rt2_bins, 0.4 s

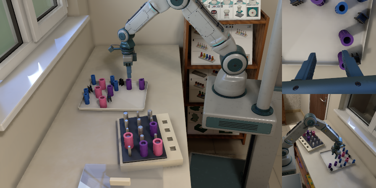R 584 -54 129, 0 1 -100, 26 -97 -1, 50. Base. Camera 152 1232 841, 24 -81 -53, -97 -25 -5

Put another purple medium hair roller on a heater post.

0 142 101 104 127 127 113 140 128 128 128
